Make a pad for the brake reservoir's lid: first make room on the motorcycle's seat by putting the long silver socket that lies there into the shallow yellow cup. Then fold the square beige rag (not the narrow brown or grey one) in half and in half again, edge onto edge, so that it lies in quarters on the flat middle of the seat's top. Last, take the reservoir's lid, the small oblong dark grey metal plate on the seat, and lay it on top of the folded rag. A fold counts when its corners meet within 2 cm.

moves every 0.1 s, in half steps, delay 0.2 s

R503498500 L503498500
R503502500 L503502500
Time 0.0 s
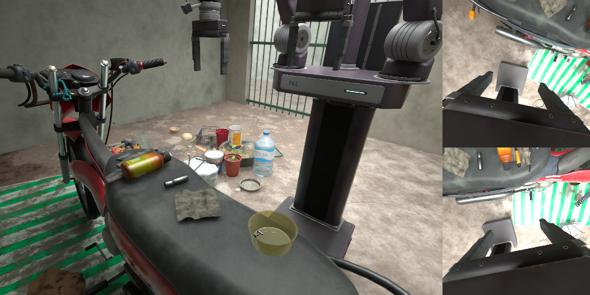C526 R490527455500600500423500564110e542434483 L560517411500600500423500564110e618432430

R503510500e500512500 L503512500e500512500
R503524500e500526500 L503524500e500526500
R503534500e500538500 L501534501e500538500
R501544499e500542500 L501544501e500542500
R500552500e496544498 L503554500e497544500
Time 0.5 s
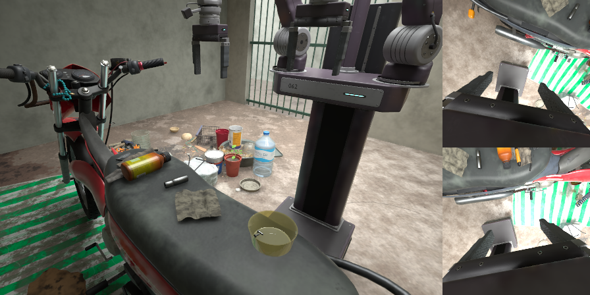C526 R490531455500600500423500564110e542437483 L560521411500600500423500564110e618434430

R501548501e499542499 L503548500e499542499
R503540500e500540500 L501540499e500542500
R503538500e501540501 L501538499e500542500
R503538500e500542500 L503540500e500542500
R503536500e501542501 L501538501e501542501
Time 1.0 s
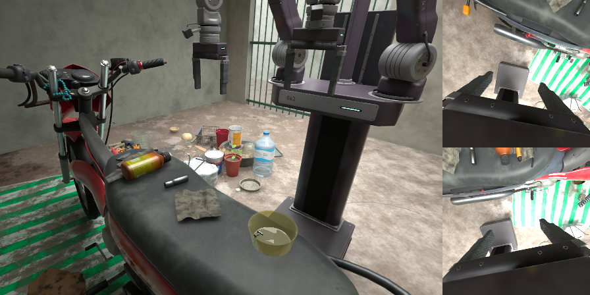C526 R490545455500600500423500564110e541451482 L559535410500600500423500564110e617448430

R503540500e500542500 L501542501e501542501
R503542500e500542500 L503542500e500542500
R503540500e500542500 L503540500e500542500
R500536500e500542500 L503536500e501542501
R500540500e500542500 L503540500e500542500
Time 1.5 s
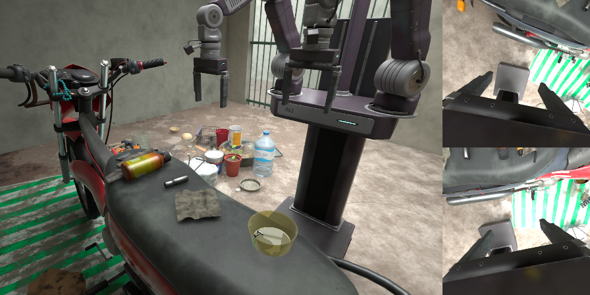C526 R490556455500600500423500564110e541462482 L560546411500600500423500564110e617460430

R503540500e500542500 L503540500e500542500
R503540500e501542501 L503542500e500542500
R503536500e501542501 L501536501e501542501
R503528500e504540502 L501528501e503542500
R503516500e504526502 L503516500e503528500
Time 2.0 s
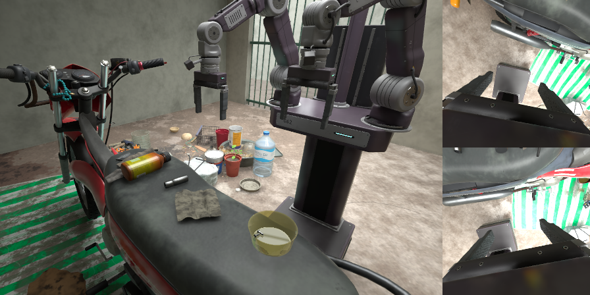C526 R490567454500600500423500564110e541473482 L560557411500600500423500564110e618471430

hold
hold
hold
hold
hold
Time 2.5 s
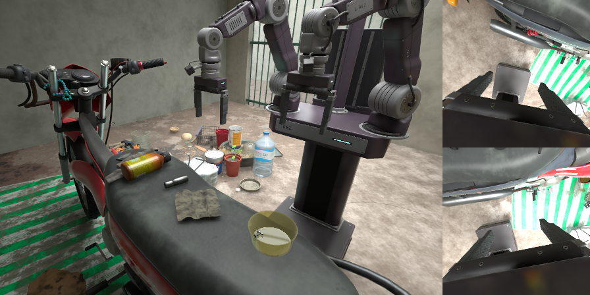C526 R490569454500600500423500564110e542477483 L560559411500600500423500564110e618474430

R493504471494502505460 L500500497498510504500
R483508440489506512460 L499500493495518510500
R479512417485510516460 L501500489494526511500
R475514404482510519460 L501498489492530512500
R471516399481510520476 L499498487494532514500
R471514399479510522500 L499498487494532514500
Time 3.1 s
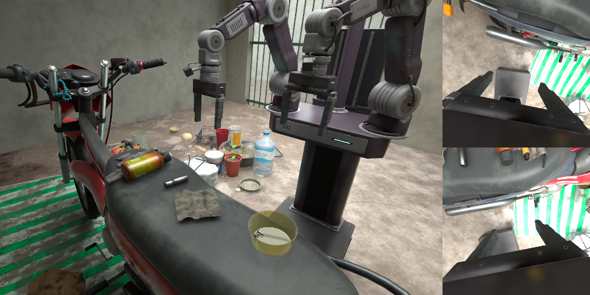C526 R486572441491599492426499568065e541479478 L559559409494600497434498575110e622473431

R471514399479510522500 L498498489491530514500
R471514399479510522500 L499498490491530514500
R471512399479510522500 L499498490492532512500
R473512398479510522500 L499498490494532514500
R473512398479510522500 L499498490494530514500
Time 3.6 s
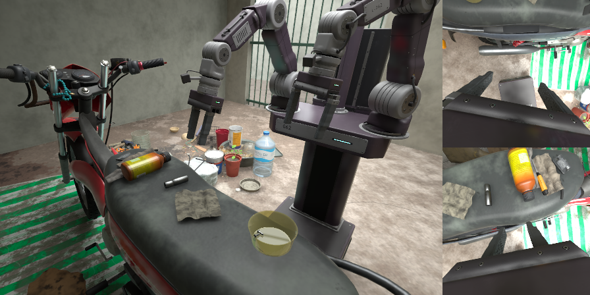C526 R479576417474594479433498574050e539482470 L558559406481598494456497590110e628472432

R474512402481510520500 L499498490492530512500
R477508418482508519500 L499498493494526511500
R484506437485506513500 L502498496495518510500
R492502464491502508500 L501498499497510506500
hold
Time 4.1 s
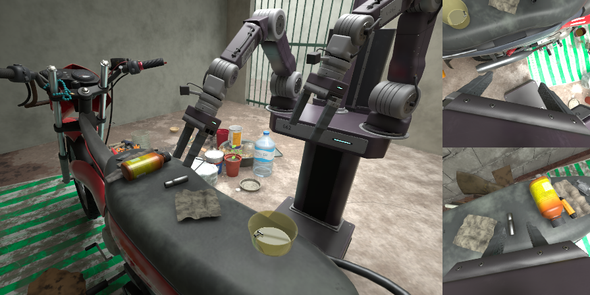C526 R472579392456584468440499580050e536491457 L558559403468595495483499599110e633471433

hold
hold
hold
hold
R501496501 L503498503
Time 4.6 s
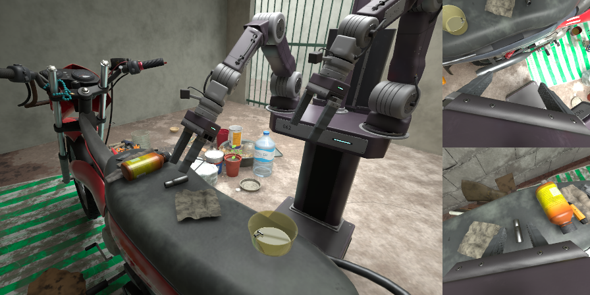C526 R471580387453581465441500581050e536493455 L558559403466594496487500599110e633471434

hold
hold
hold
R497516497500502500496
R493532495
R492538494
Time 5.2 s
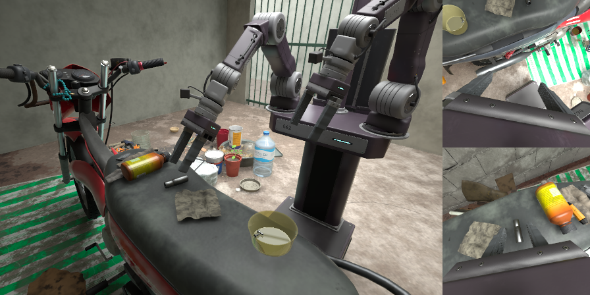C526 R471580387452581465441500581050e536493455 L558559403466594496487500599110e634471434

R494534497
R499530499
R501524501
R501514501
hold
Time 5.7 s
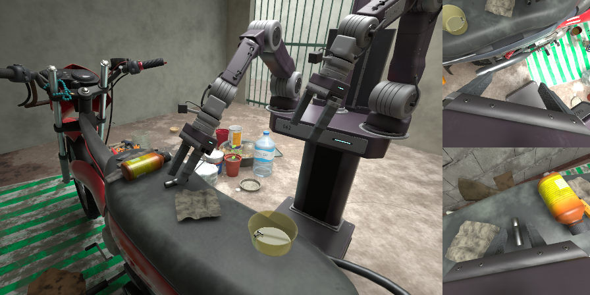C526 R469590386452581466441500581046e533498451 L558559403466594496487500599110e634471434

hold
R501498501500500500460
R503498500500500500460
R501498501500500500460
R501498501500500500481
hold
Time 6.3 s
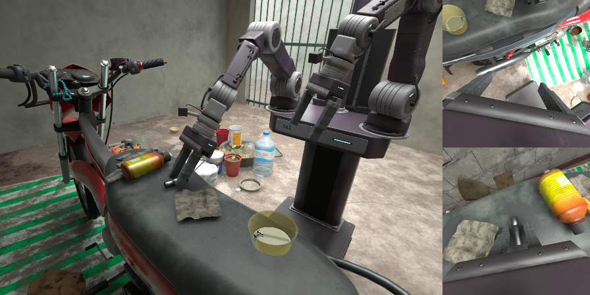C526 R469591386452581466441500581019e533499451 L558559403466594496487500599110e634471434

hold
hold
hold
hold
hold
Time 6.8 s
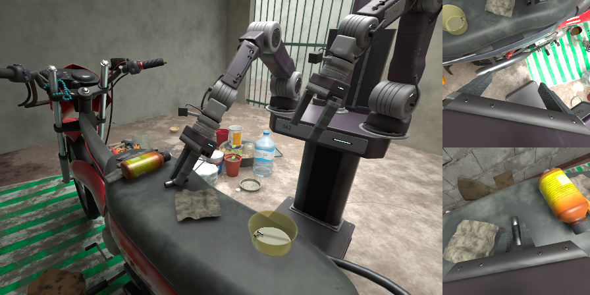C526 R469591386452581466441500581019e533499451 L558559403466594496487500599110e634471434

hold
R513472488499492501500
R528446475499484501500
R546432461500478500500
R561434448500474500500
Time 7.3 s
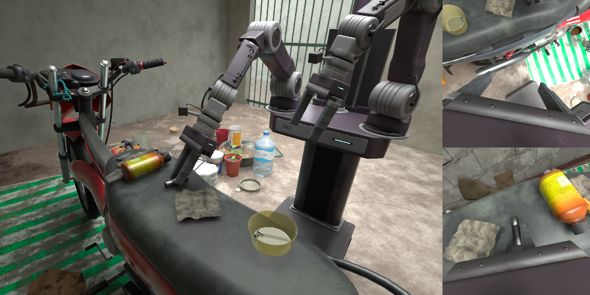C526 R470589385453581464440500580019e534498451 L558559403466594496487500599110e634471434

R570450437500472500500
R576468432500472500500
R579482429499474499500
R582488429499474499500
R582490429499474499500
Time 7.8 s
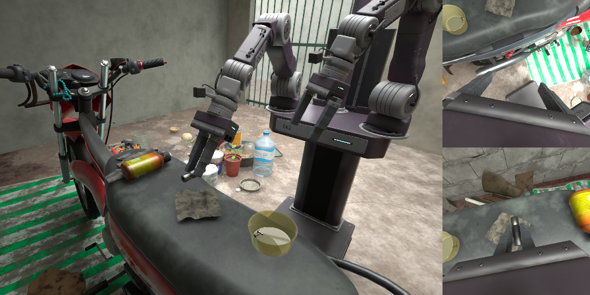C526 R488575368463581454421499562019e542494450 L558559403466594496487500599110e634471434

R582490429499474501500
R582492429499474501500
R580494428499474499500
R580498428499476499500
R579500432497476500500
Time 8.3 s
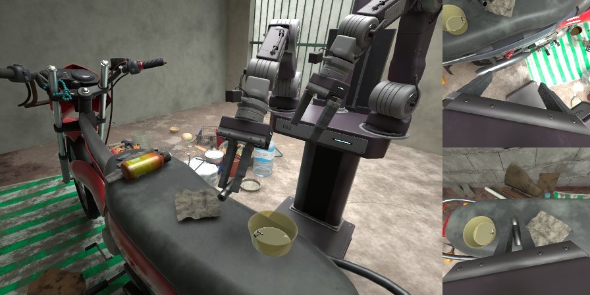C526 R507573351474581447410499544019e547499443 L558559403466594496487500599110e634471434

R567500443497478500500
R550500457499484499500 L501498501
R528500477499492499500
hold
hold
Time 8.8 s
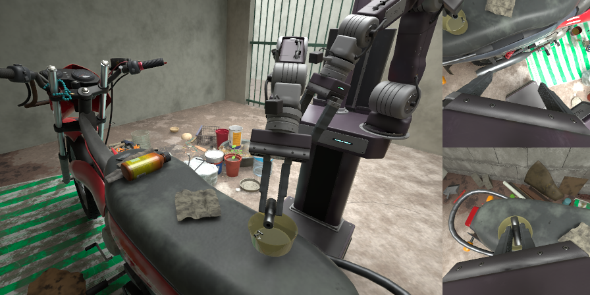C526 R527574334486581443403500525019e552511434 L558559403466594496487500599110e634471434

R497496503499500501500
hold
hold
hold
hold
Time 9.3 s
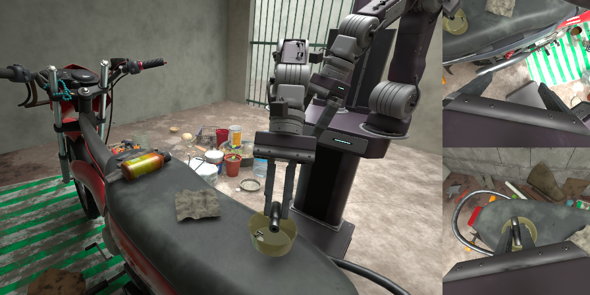C526 R527574333486580442403500524019e552511434 L558559403466594496487500599110e634471434

hold
R500498503
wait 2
R500520503501500499500
R501540501
R500546500
R501542501
R500532503
R500524503500500500510
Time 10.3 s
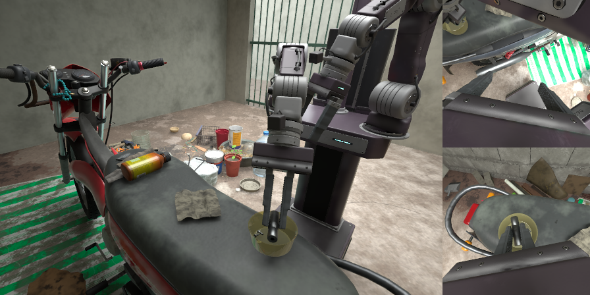C526 R527582333486581443403500524019e551514432 L558559403466594496487500599110e634471434

R500512503
R501502501
hold
hold
hold
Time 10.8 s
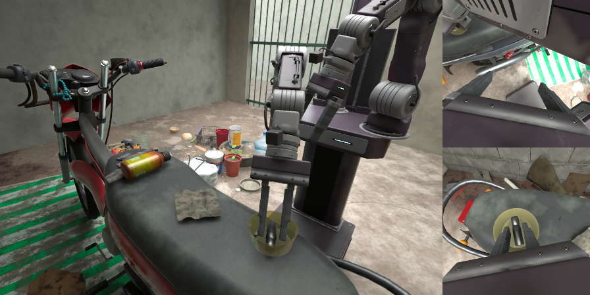C526 R527587333486581443403500524029e551516432 L558559403466594496487500599110e634471434

hold
hold
hold
hold
R501468507
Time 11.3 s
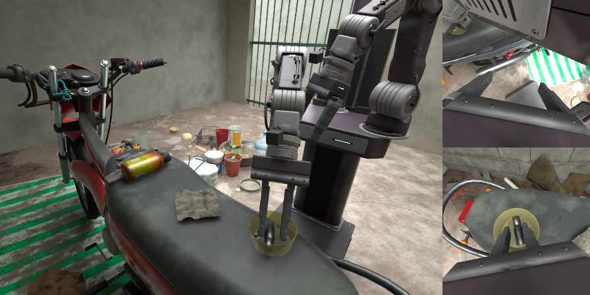C526 R527587333486581443403500524029e551516432 L558559403466594496487500599110e634471434

R505436514499498501500
R507416526499494501500
R502418536500488500500
R468442545499482499500
R434472552496476498500
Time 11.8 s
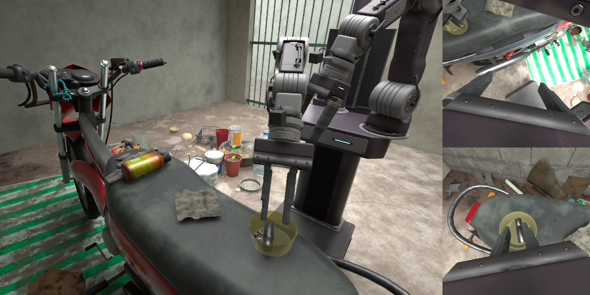C526 R528576336487581442402500522029e552507436 L558559403466594496487500599110e634471434

R415494555496472498500
R411508553497472500500
R414522551497474500500
R418534549497474500500
R420544548497474500500
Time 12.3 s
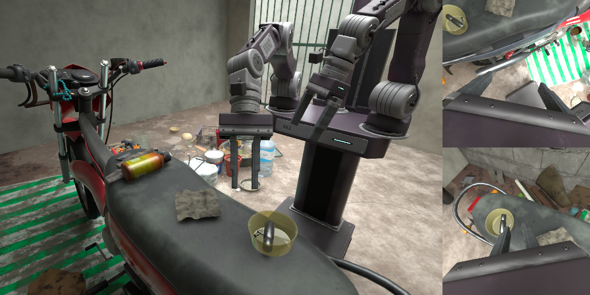C526 R511569349500579439400501501029e540500445 L558559403466594496487500599110e634471434

R424546547496476498500
R434540540497478500500
R450530531497484500500
R475516517499492501500
R493504507
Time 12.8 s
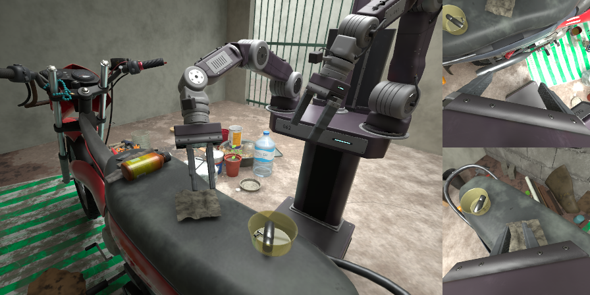C526 R489581362516577438403502477029e520516449 L558559403466594496487500599110e634471434

hold
R503498500500500500500
hold
hold
hold
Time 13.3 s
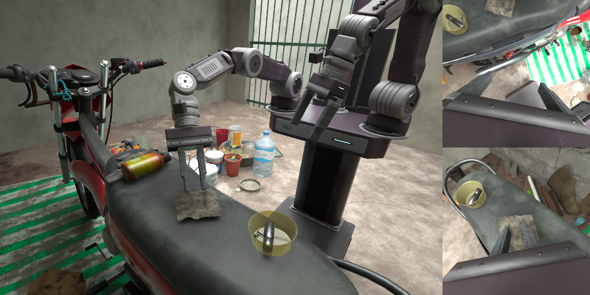C526 R487582363518577438403502474029e519518449 L558559403466594496487500599110e634471434

hold
R503496500
R504496499
hold
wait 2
R502518496500500500503
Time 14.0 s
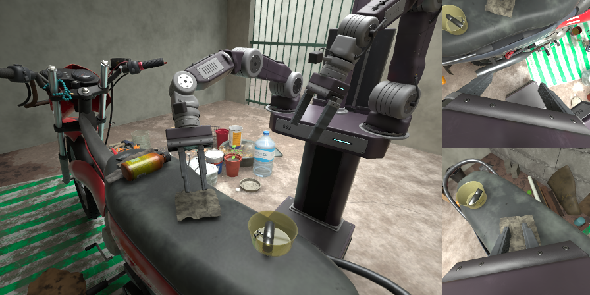C526 R487582363518577438403502474029e519518449 L558559403466594496487500599110e634471434

R503534492
R503538492
R502530496
R501524499
R503518500
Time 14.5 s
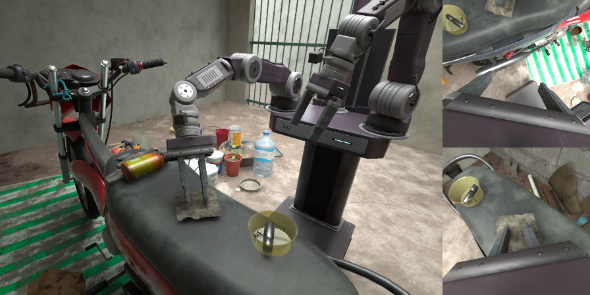C526 R487589361518577438403502474032e519523447 L558559403466594496487500599110e634471434

hold
hold
hold
R501502501
R501504501501502499500
R501504501504512499500
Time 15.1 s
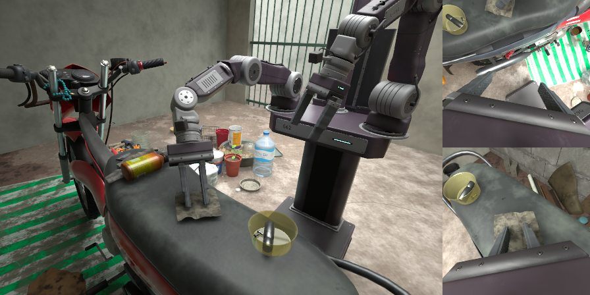C526 R487591361518577438403502474032e519524447 L558559403466594496487500599110e634471434

R503504503506522500500
R501506504507530499500
R503506506509536498500
R502506509511538498500
R502506509511538498500
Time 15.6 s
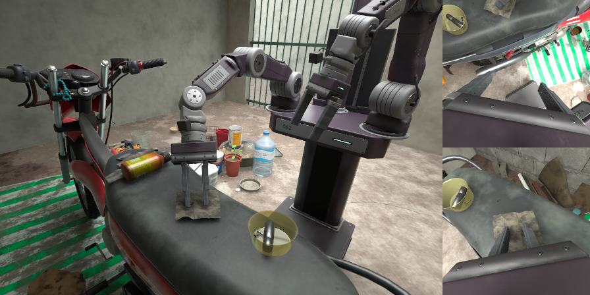C526 R487591361507578438400502492032e522517447 L558559403466594496487500599110e634471434

R504508507510538496500
R504506507510538496500
R505506509510538496500
R504508507507538496500
R504508507507538496500
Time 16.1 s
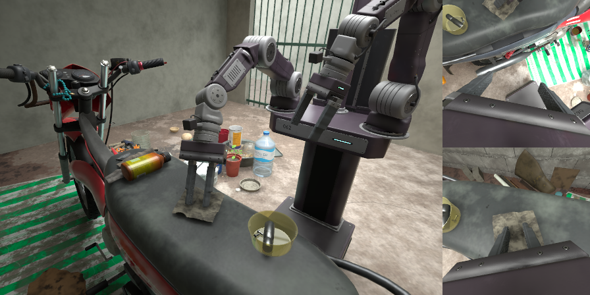C526 R487592362488583445404503526032e529509446 L558559403466594496487500599110e634471434

R505506509506540495500
R504506510504540496500
R505508509503540497500
R505508509501540499500
R504508510501540499497
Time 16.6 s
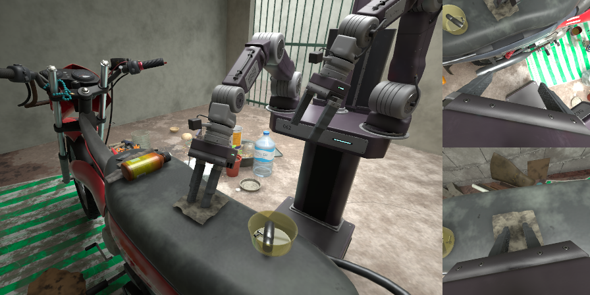C526 R487592363472585455419504558032e535507443 L558559403466594496487500599110e634471434

R504508510503540497490
R504508510503540497490
R504506507501540499509
R505506509501540499500
R505508509501540499500
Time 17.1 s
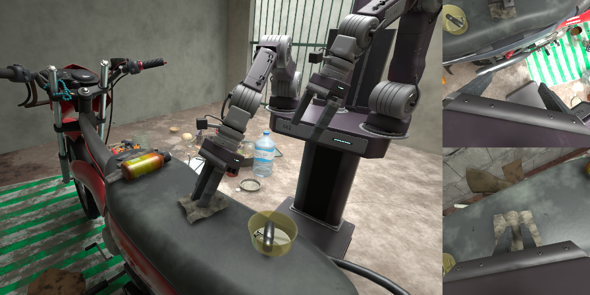C526 R487592364458585468444504583022e540508439 L558559403466594496487500599110e634471434

R504508510501538499500
R504508510501532499500
R504506507500524500500
R503506506500514500500
hold
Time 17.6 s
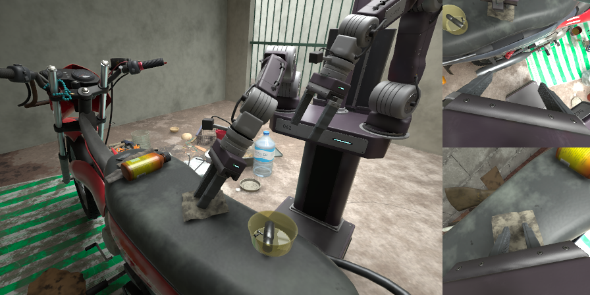C526 R488592365450585484474503597031e544516434 L558559403466594496487500599110e634471434

R504506504500502497500
R503506503500502497500
hold
hold
R504506507501510499500
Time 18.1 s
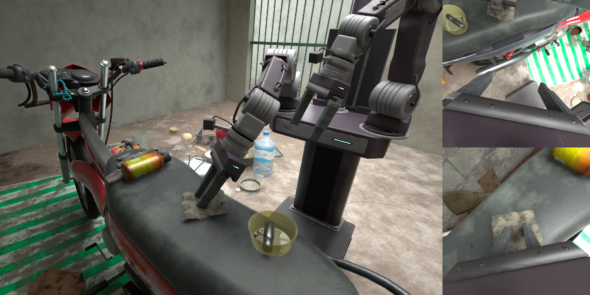C526 R488592365449585485476503597031e544518433 L558559403466594496487500599110e634471434

R504506510501516499500
R505506512499518499500
R505502512499516499540
R499480511501510499540
R494456511501500499540
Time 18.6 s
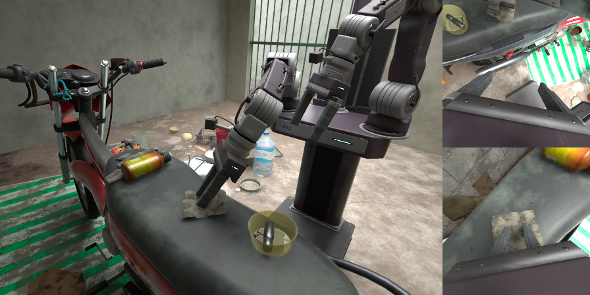C526 R489592367448585490487504599040e545520432 L558559403466594496487500599110e634471434

R489454512501484499524
R489470515501472499500
R486482518501466499500
R483486520501464499500
R483488520501464499500
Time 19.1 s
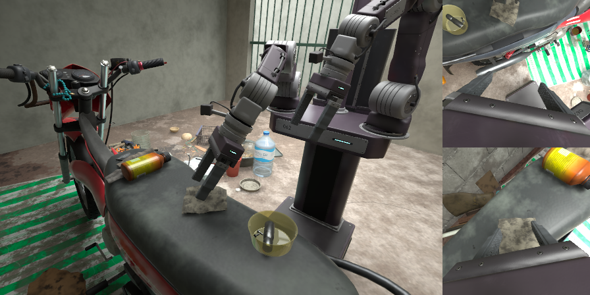C526 R486584369450586485475502597071e544512436 L558558403466594496487500599110e634471434

R483488520501464499500
R485488522503464497500
R485488522504464499500
R485488522503464500500
R485488522501464499500 L497500500500500500460
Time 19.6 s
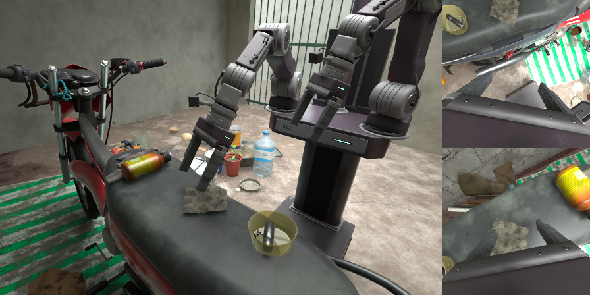C526 R481581375460587470441500581094e538499447 L558559403466594496487500599110e634471434

R485488522501462499500 L472510490498500504460
R485488519503462500500 L440520478498500510460
R483488520504464499500 L418528472496500514460
R485488522503464497500 L407532465495500515460
R488488522501462499500 L401534465493500517460
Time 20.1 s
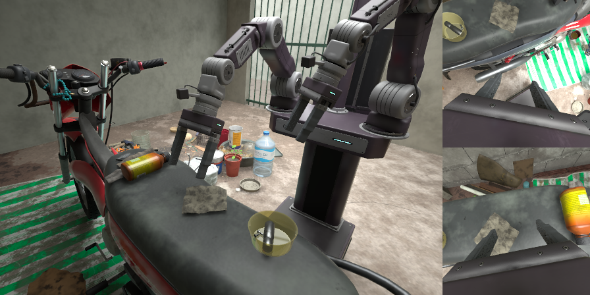C526 R477578381473588461417500556094e533496454 L547563399461592495487500599070e625473429

R488488522503462500500 L400532464495500518486
R488486522503462500500 L401532462495500518500
R488488522501462499500 L401532462495500518500
R488488522501464499500 L400532464495500518500
R486488523503464500500 L400532464495500518500
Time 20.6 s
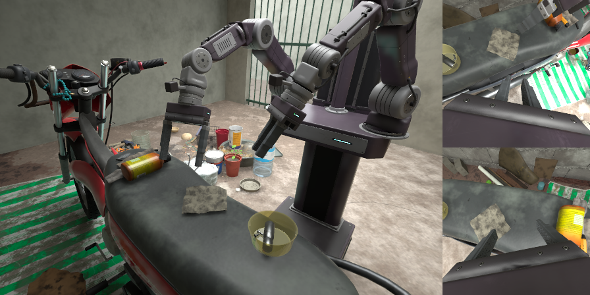C526 R473575386487589456404500528094e528497458 L523571390450586491487502599026e609479421

R486488523503464500500 L401530462495502518500
R488490522503464500500 L406530464495502518500
R490490519501470499500 L418526469496500517500
R495492515501478499500 L436518477496500514500
R499494511 L465506488
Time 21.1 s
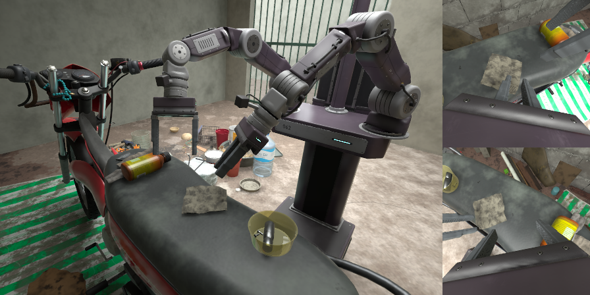C526 R469573392502590456400500495094e519504460 L497581380438578489488504599026e591495413

L489498497
hold
hold
R501500499 L494514511496502501500
L488530522491504502500
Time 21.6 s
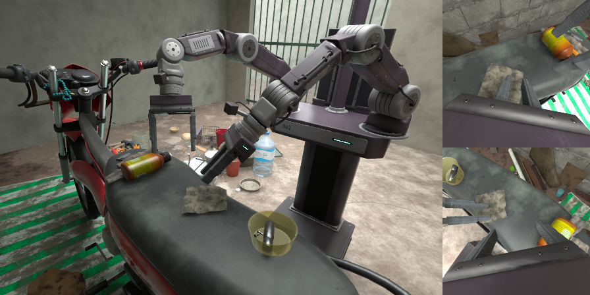C526 R468572393506590457401501488094e516507460 L490582378435575488488505599026e586502411

L490536519493504501500
L497532508
L500524503499500501500
L501518501
L503508500
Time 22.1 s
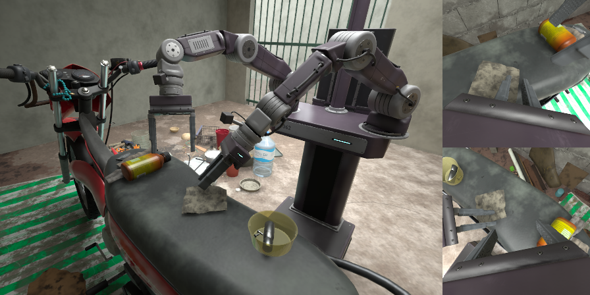C526 R468572393506590457401501488094e516508460 L488590381434574486490509599026e583505412

L503504500
hold
hold
hold
hold
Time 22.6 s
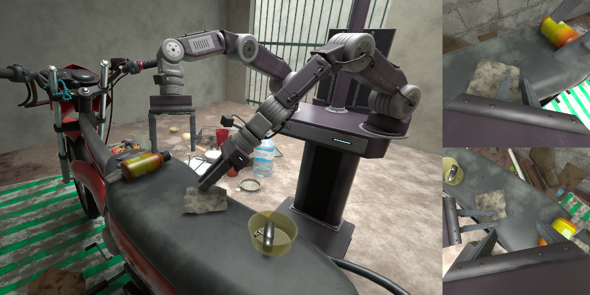C526 R468572393506590457401501488094e516508460 L488591381433573486490510599026e582507412

hold
hold
hold
L503504500504502499500
L503504500509502498493
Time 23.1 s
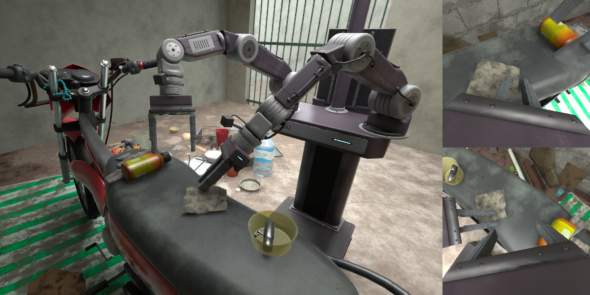C526 R468572393506590457401501488094e516508460 L488591381433573486490509599026e582507412

L503504497
L502504493503500500486
L503504489
L505502488500500500494
L505504488500500500494
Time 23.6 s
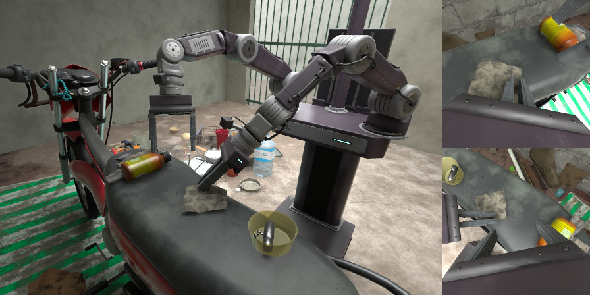C526 R468572393506590457401501488094e516508460 L487592381434574490491505599012e582508410

L503504489
hold
hold
hold
L502484493503498497500
L502464487506498497500
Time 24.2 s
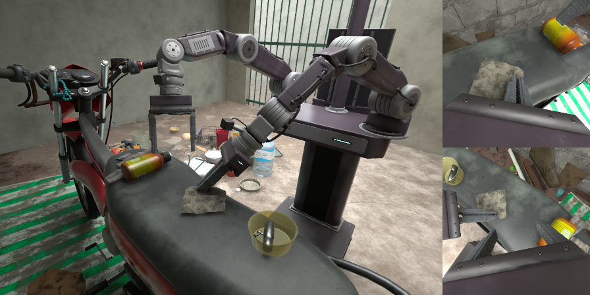C526 R468572393506590457401501488094e516508460 L488591379433574490491505599004e582508409

L505450479511498501500
R507498499 L507448475515498502500
R522504477 L506454465520500501500
R539510451499502499500 L505468455521500503500
R555518432 L506486449521500503500
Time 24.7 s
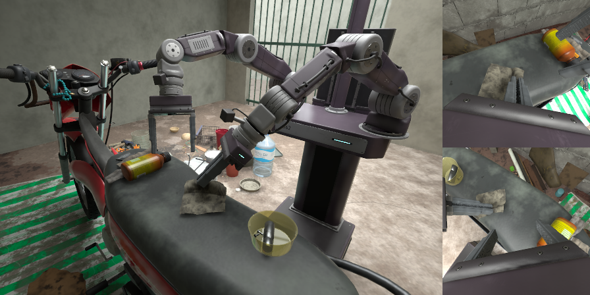C526 R468572393506590457401501488094e516507460 L488583375434575495489497599005e585507407

R562520423499504499500 L505504452517500504500
R565520420496504498500 L506520462511500503500
R563520424496504498500 L506528473507500502500
R554516435 L502532482
R542512448497502497500 L502530487
